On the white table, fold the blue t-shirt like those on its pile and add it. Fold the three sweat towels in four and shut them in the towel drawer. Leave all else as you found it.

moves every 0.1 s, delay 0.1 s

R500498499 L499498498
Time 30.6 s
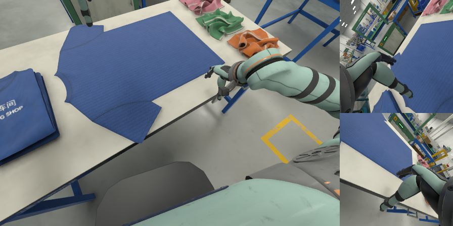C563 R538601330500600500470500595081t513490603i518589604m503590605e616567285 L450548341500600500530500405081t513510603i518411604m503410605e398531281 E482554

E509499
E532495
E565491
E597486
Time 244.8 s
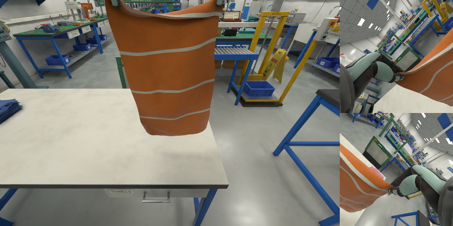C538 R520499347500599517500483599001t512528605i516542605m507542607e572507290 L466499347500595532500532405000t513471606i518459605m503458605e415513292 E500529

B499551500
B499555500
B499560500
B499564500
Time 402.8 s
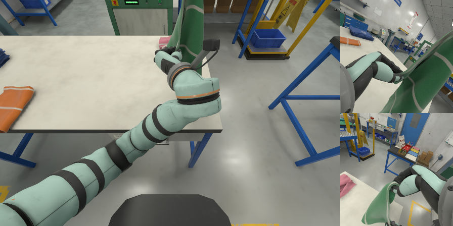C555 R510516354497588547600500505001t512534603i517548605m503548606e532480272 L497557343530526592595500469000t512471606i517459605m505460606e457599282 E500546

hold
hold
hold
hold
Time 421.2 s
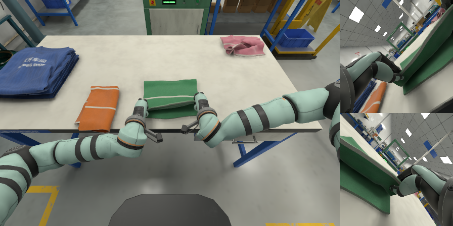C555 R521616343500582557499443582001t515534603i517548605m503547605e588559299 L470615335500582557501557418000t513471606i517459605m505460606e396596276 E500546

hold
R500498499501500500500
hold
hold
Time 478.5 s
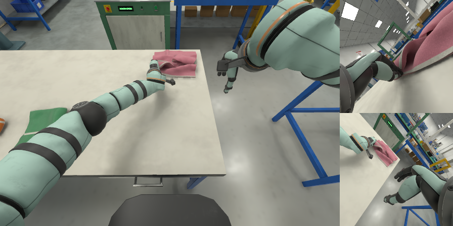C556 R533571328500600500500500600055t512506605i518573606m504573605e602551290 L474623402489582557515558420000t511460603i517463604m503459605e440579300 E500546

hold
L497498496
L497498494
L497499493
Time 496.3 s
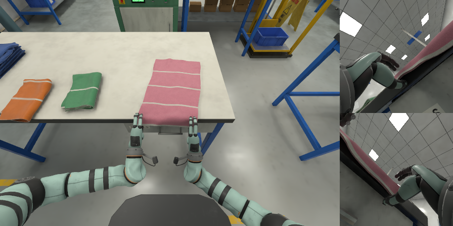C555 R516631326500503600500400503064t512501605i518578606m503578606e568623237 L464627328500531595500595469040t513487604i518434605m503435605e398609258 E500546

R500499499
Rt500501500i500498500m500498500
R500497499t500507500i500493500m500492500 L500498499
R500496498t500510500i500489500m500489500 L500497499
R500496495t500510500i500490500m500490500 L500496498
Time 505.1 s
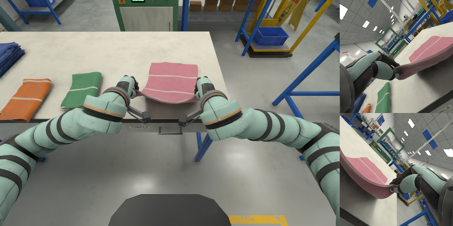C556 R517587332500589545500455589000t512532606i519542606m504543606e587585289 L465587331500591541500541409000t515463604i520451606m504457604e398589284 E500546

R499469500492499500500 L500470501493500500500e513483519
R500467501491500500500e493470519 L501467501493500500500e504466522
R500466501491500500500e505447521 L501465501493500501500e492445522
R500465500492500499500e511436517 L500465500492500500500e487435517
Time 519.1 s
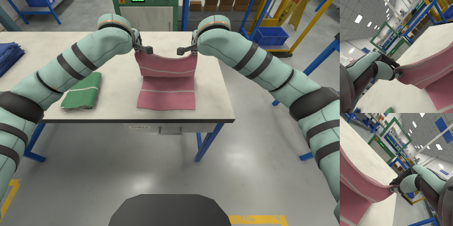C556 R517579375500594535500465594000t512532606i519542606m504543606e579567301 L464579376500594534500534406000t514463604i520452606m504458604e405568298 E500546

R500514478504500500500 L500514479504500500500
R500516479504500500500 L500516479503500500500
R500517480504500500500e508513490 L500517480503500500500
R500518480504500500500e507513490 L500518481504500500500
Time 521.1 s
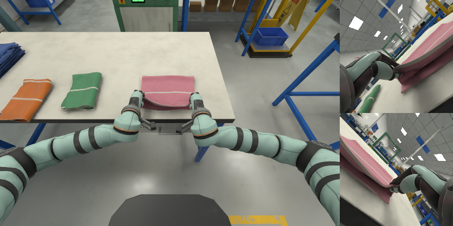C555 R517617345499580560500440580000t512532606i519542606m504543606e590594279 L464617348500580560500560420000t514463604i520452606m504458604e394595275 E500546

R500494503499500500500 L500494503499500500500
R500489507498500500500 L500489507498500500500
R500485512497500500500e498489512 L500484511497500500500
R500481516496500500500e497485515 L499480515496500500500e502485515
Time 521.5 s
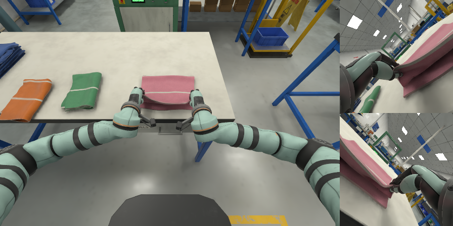C555 R517614348499581558500442581000t512532606i519542606m504543606e590593281 L464614351500581558500558419000t514463604i520452606m504458604e395594277 E500546

R500477518495500500500e496483516 L499477518495500500500e503482518
R500475520494500500500 L500475520495500500500e505482518
R500475521494500500500 L501476520494500500500e506482518
R500475522495500500500 L500475521494500500500e507481518
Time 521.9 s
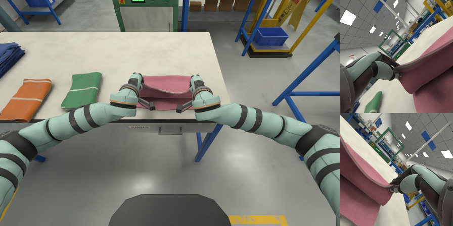C556 R517605357500586551500449586000t512532606i519542606m504543606e588586287 L464605359500586552500552414000t514463604i520452606m504458604e396587283 E500546

R500476522495500500500 L500475522495500500500e507481517
R500476523494500500500 L500476522495500500500e508480517
R500476523494500500500 L500476522494500500500
R500476523495500500500 L500476523494500500500
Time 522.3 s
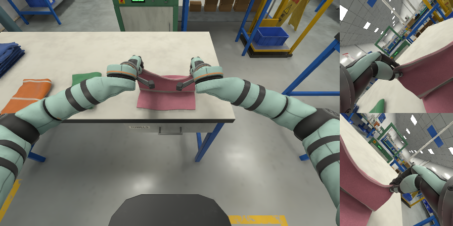C556 R517595367500590544500456590000t512532606i519542606m504543606e585577294 L464595369500590544500544410000t514463604i520452606m504458604e399578291 E500546

R500477524495500500500 L500477523495500500500
R500479525495500500500 L500479524495500500500
R500481525494500500500 L500481525495500500500
R500483526494500501500 L500483525494500499500
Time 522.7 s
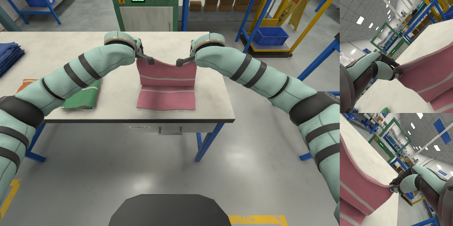C556 R517586378500594535500465594000t512532606i519542606m504543606e580569300 L464586380500594535500535406000t514463604i520452606m504458604e404570297 E500546

R501485527495500500500 L500484527494500500500
R501486527495500500500 L500486528495500500500
R500488526495500500500 L500488526495500500500
R500490524495500500500 L499489524495500500500
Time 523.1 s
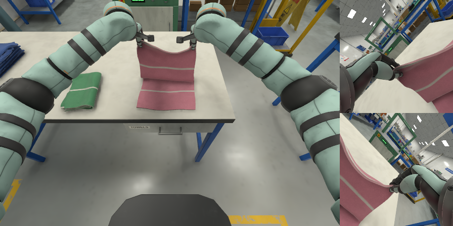C556 R517580391500597526500474597000t512532606i519542605m504543606e572561304 L464580392500597526500526403000t514463604i520452606m504458604e413561303 E500546

R500492518496500500500 L499492519497500500500
R500494512498500500500 L500495512498500501500
R500496505 L500497505
hold
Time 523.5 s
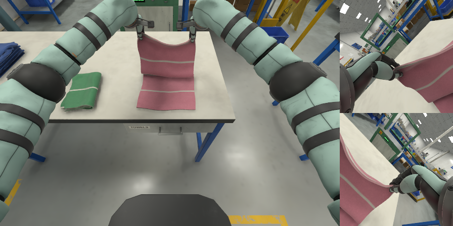C556 R517578398500598520500480598000t512532606i519542605m504543606e562554307 L464578400500598520500520402000t514463604i520452606m504458604e423555306 E500546

hold
hold
L500498498
hold
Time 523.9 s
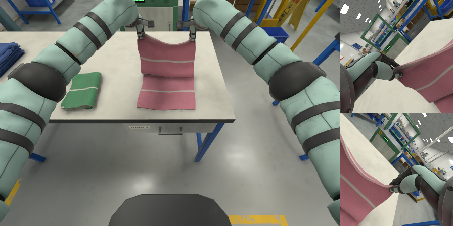C556 R517578398500598521500479598000t512532606i519542605m504543606e562554307 L464578400500598521500521402000t514463604i520452606m504458604e424555307 E500546

L500498497
hold
hold
L500498498
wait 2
R501499493501500500500 L500499493501500500500
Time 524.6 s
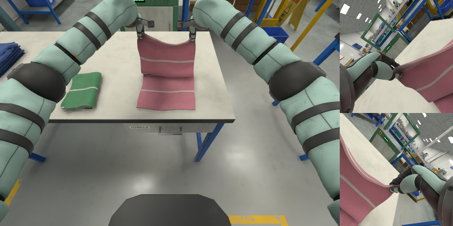C556 R517578398500598521500479598000t512532606i519542605m504543606e562554307 L464578400500598521500521402000t514463604i520452606m504458604e423555307 E500546

R501500487502500500500e511504498 L500500488502500500500
R500502482503500500500e516506496 L500501483503500500500
R500504478504500500500 L500503478504500499500e480510493
R500505475505500500500 L499506476505500500500
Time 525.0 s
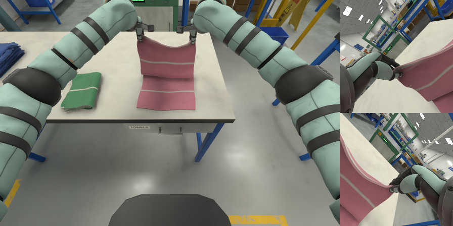C556 R517579394500597524500476597000t512532606i519542605m504543606e567556306 L464579396500597524500524403000t514463604i520452606m504458604e419558305 E500546

R500507474505500500500 L500507475505500500500
R501509474505500500500 L500509475505500500500
R501510475505500500500 L500510476505500500500
R500512477505500500500 L500512477505500500500
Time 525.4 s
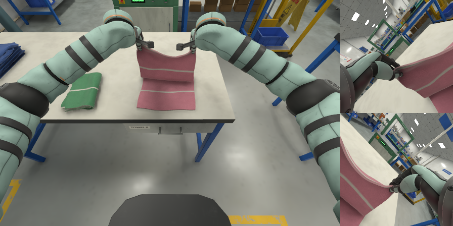C556 R517583384500595532500468595000t512532606i519542606m504543606e576563303 L464582386500595532500532405000t514463604i520452606m504458604e409564301 E500546

R500514478505500500500 L500514478506500500500
R500516478506500500500 L500517478506500500500
R500517478506500500500 L500518479505500500500
R500518479505500500500 L500518480505500500500e491515489
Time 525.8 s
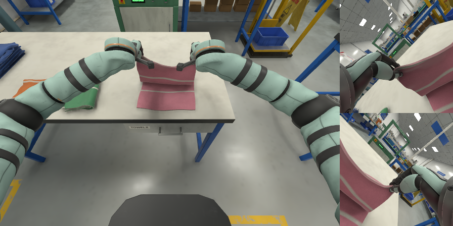C555 R517589374500591541500459591000t512532606i519542606m504543606e582571298 L464589377500591541500541409000t514463604i520452606m504458604e403572296 E500546

R501519480506500500500 L500518480506500500500e492515489
R501519480506500500500e507516489 L500518480506500500500e493517488
R500518480506501500500e505515489 L501518480506500500500e495517487
R500518480506501500500e504516488 L501519481506500500500e495517486
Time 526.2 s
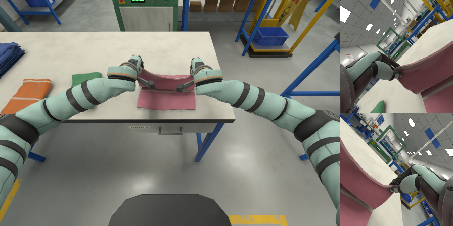C556 R517598365499587549500451587000t512532606i519542606m504543606e586579293 L464597368500587549500549413000t514463604i520452606m504458604e398579290 E500546

R500519481506500500500 L500519481506500500500e496517486
R500518483506500500500 L500518483506500500500e497515487
R499516485505500500500 L500515485505500500500
R499512488504500500500t503524491 L501512488504500500500
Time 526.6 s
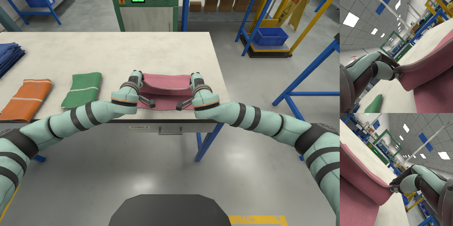C555 R517606358500582557500443582000t512532606i519542606m504543606e588586287 L464606361500582557500557418000t514463604i520452606m504458604e396587284 E500546

R500508492 L501508492503500500500
R501504496501500500500 L500504496
hold
R500499499t503524491
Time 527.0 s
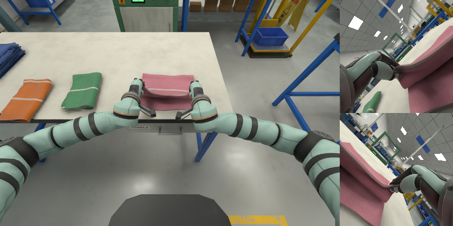C555 R517611355500580560500440580000t512533606i519542606m504543606e588590285 L464611358500580560500560420000t514463604i520452606m504458604e396591281 E500546

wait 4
R501498500 L500499500
hold
hold
hold
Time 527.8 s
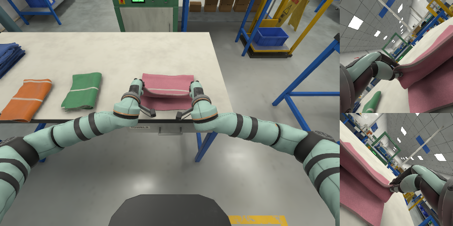C555 R517611355500580560500440580000t512533606i519542606m504543606e589590285 L464611358500580560500560420000t514463604i520452606m504458604e396591281 E500546

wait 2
R500501496501500500500 L500501496501500500500
R500505493502500500500 L500504493502500500500
R500508490503500500500 L500508490503500500500
R500510488504500500500 L500510488504500500500
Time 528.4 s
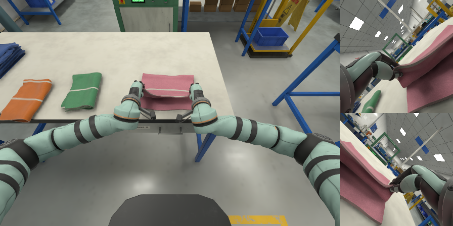C555 R517613353500579562500438579000t512533606i519542606m504543606e589591283 L464613356500579562500562421000t514463604i520452606m504458604e396592279 E500546

R500511487504500500500 L500511487504500500500
R500511488504500500500e501506495 L500511488504500500500e499506493
R500509490 L500509490503500500500
R500506493502500500500 L500506493502500500500
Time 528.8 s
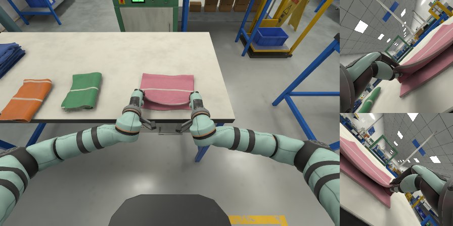C555 R517618348500575566500434575000t512533606i519542606m504543606e589594280 L464618351500575566500566425000t514463604i520452606m504458604e395595275 E500546

hold
R500500498
R500499499 L500499499
hold
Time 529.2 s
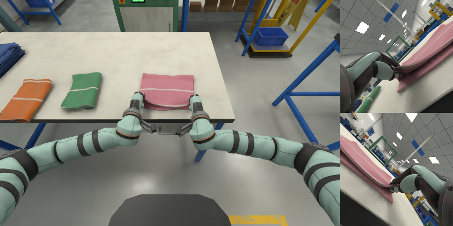C555 R517619347500574567500433574000t512533606i519542606m504543606e589596279 L464619350500574567500567426000t514463604i520452606m504458604e395596274 E500546

Ri497486494 L500498500i496514495
R500498500t502514495i498495498m500499498 L500497501t500492496i497507497m500497500
R500497501t501495499i500511501m500512500 L500497501t499510500i498493500m500485502
R500496501t501483499i500522500m500523501 L500496501t499523500i500485499m500480501
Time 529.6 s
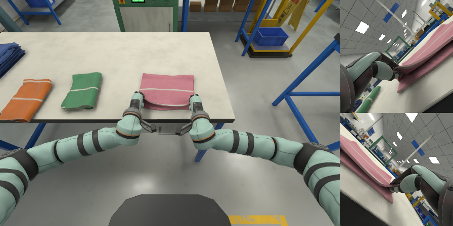C555 R517619347500574567500433574000t511532606i518543606m503544606e589596279 L464619350500574567500567426000t513463604i518451606m504457603e395596274 E500546

R500496501t502481499i499522500m500520500 L500496501t499525500i499483499m500481501
R500496502t501482499i499517499m500512499 L500497501i499485499m500483500
Rt500491499i499508498m500504498 L500497501t500508500i499490499m500488500
R500497501t500497499 L500497501i500498499m500496500
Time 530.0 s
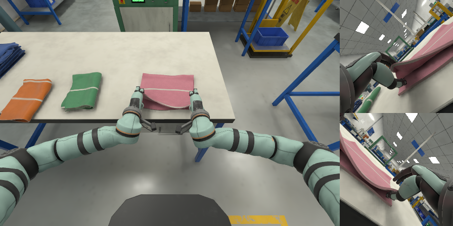C555 R517618348500574567500433574038t513514605i518564606m503565606e589595279 L464618351500574567500567426039t513486604i517433605m504435605e395596275 E500546

R500496501 L500497501i501502500m500501500
R500496501 L500497501m500504500
R500497501 L500496501i500502501
R500497501 L500496501
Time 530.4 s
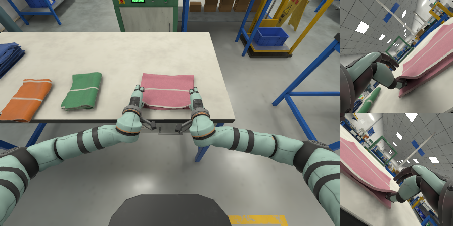C555 R517617349500574567500433574040t513513604i517566605m503565605e589595280 L464617352500574567500567426041t513487605i518434605m504434605e395596275 E500546

R500497501 L500497501
R500497501 L500497501
R500497500 L500496500
R501498496 L500497496
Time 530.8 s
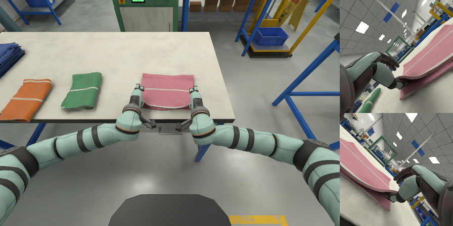C555 R517617350500574567500433574040t513513604i517566605m503565605e589594280 L464616353500574567500567426040t513487605i517434605m504435605e395595276 E500546

R501498493 L500498493
R500498491 L500499491
R500498491 L500499491
R500499491 L500499491
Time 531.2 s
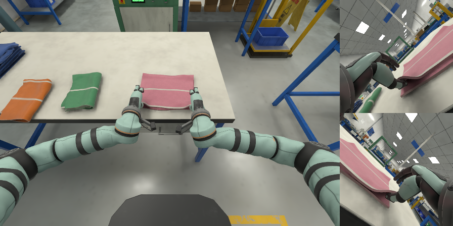C555 R517616347500574567500433574040t513513604i517566605m503565605e590596279 L464616350500574567500567426040t513487605i517434605m504435605e394596274 E500546

R500499491 L500498492e499500499
R500499492 L500498492e499500499
R500499492 L500499491e499501498
R500499491 L500499491
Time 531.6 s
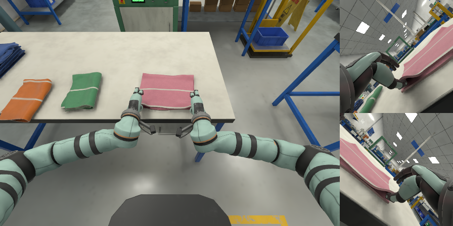C555 R517616344500574567500433574040t513513604i517566605m503565605e590597277 L464616347500574567500567426040t513487605i517434605m504435605e394597273 E500546

R500499491e501500499 L501499491
R500498491 L501499491
R500498491 L500499491
R500499491 L500499491
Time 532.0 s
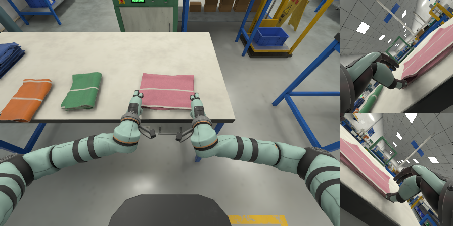C555 R517616340500574567500433574040t513513604i517566605m503565605e591597276 L464616343500574567500567426040t513487605i517434605m504435605e393598271 E500546

R500499492 L500499492
L500498495
hold
hold
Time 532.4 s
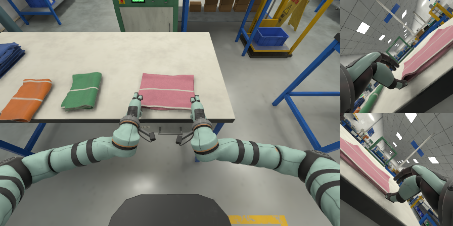C555 R517617338500574567500433574040t513513604i517566605m503565605e591599275 L464616341500574567500567426040t513487605i517434605m504435605e393599269 E500546

R502495499498498499500 L501495499498500500500
R504492500496496499500 L503491498495501500500
R507489501494493499500 L504487498493502500500
R508486501492491499500 L504484498491503501500e500490511
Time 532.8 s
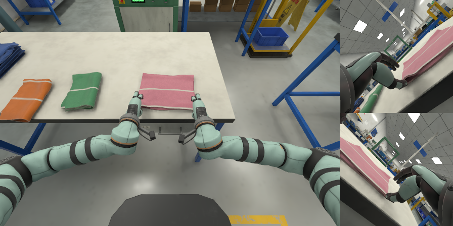C555 R518615338497577564496436577040t513513604i517566605m503565605e593596275 L465614340501578563499563422040t513487605i517434605m504435605e393598270 E500546

R510484500491490499500 L505482498489503501500e501489514
R511482500490489499500 L506481498487504500500
R511482501490489499500e523457506 L507481498487504500500
R511483500490488498500e521455504 L506481498488504501500
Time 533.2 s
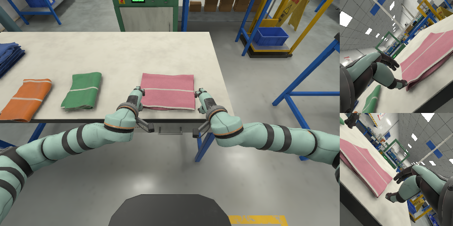C555 R523609338490585551482448584040t513513604i517566605m503565605e603583278 L467607339503588548494548413040t513487605i517434605m504435605e393594275 E500546

R512483497491487497500 L506481498489504501500
R513484495491487497500 L507482498490503501500
R513484493492487497500 L507483498490503502500
R513485490492487496500 L506484499490503501500
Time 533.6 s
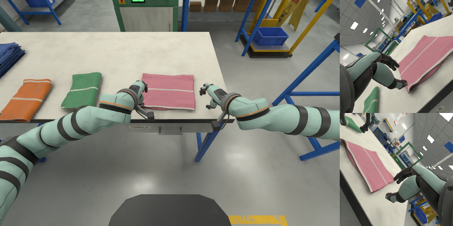C555 R528602337485592536464461585040t513513604i517566605m503565605e612564277 L470600338504594533489533406040t513487605i517434605m504435605e396590281 E500546

R512487488492488496500 L505485499491503501500
R510488489494490497500 L504487499493502501500
R508490491495492498500 L504489499494502501500
R506493493496494499500 L503492499496502501500
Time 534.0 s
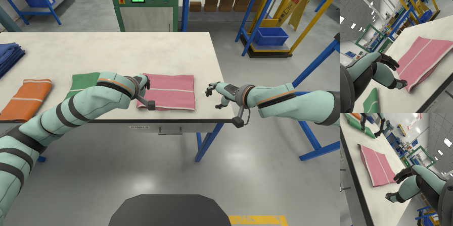C555 R533597332485596525448471580040t513513604i517566605m503565605e618549272 L472595338503598520484520403040t513487605i517434605m504435605e400586287 E500546

R503496496 L501495499498501500500
hold
hold
hold
hold
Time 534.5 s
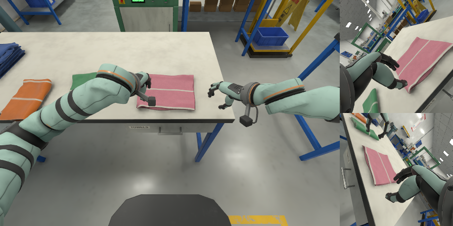C555 R534596330485596521445474579040t513513604i517566605m503565605e619545270 L473594338503598517483518403040t513487605i517434605m504435605e401584289 E500546

hold
R499499498
hold
hold
R499498499
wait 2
B507499500
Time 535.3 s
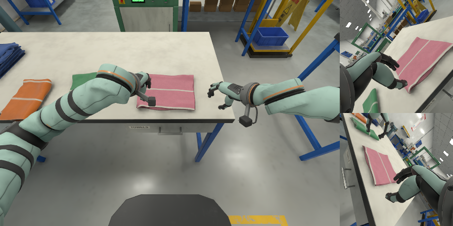C555 R534596330485596521445474579040t513513604i517566605m503565605e619545270 L473594338503598517483518403040t513487605i517434605m504435605e401584289 E500546

B519498500
B531496501
B541495501
B549494500
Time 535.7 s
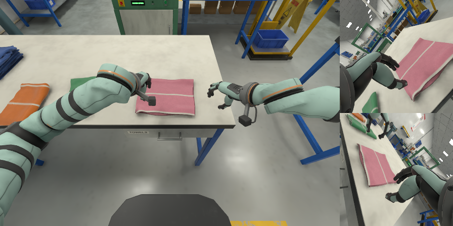C555 R534596331485596522445473579040t513513604i517566605m503565605e619546270 L473593339503598518483518403040t513487605i517434605m504435605e401584289 E500546

B554493500
B556493501
B554493501
B549494501
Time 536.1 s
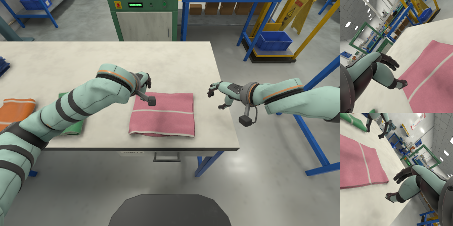C556 R534596330485596521445474579040t513513604i517566605m503565605e618545267 L473594338503598517483517403040t513487605i517434605m504435605e401584286 E500546

B540495501
B529496500
B517498500
hold
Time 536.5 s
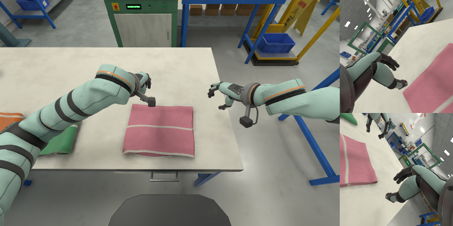C556 R534596329485597521445474579040t513513604i517566605m503565605e619545267 L473594337503599517483517403040t513487605i517434605m504435605e401584286 E500546

hold
hold
hold
hold
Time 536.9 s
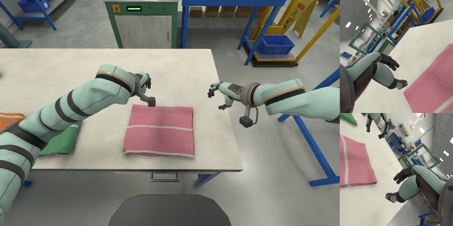C555 R534596330485596522445473579040t513513604i517566605m503565605e619545271 L473593338503598518483518403040t513487605i517434605m504435605e401584290 E500546

R500500499500497501500t500495500i500504500m500505500 L505500501498501501500t500499500i500501500
R500500494501495501500t500490500i500510500m500510500 L511500499496502501500
R500501491502492502500t500485500i500515500m500515500 L517501498493503502500
R499502490503489502500t500486501i500516500m500517500 L522503499491503502500
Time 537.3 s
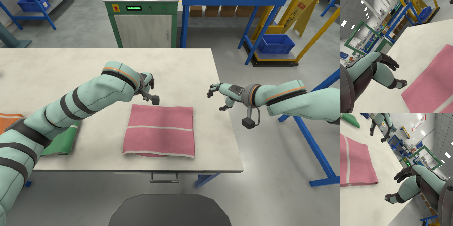C556 R534597329482596521441472576052t513507604i517572605m503572605e620545269 L476594338502599512481513403039t513487605i517435605m504435605e404584291 E500546

R499504490503487503500t500488500m500512500 L526505501489504503500
R498505490502486503500i500506500 L527507502488505503500
R497505490502485503500 L526507502488505503500
R496505490502485504500 L524507501488505503500
